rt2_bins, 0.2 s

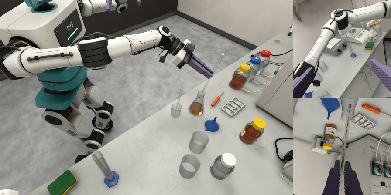R 748 -57 265, 83 -22 -51, 27 96 3, 10. L 359 112 466, 12 -89 -43, -97 -2 -23, 128. Camera 573 -636 747, -11 65 -75, 99 14 -2

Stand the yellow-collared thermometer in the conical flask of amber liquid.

0 126 128 105 128 128 128 241 128 128 128 128 128 128 0
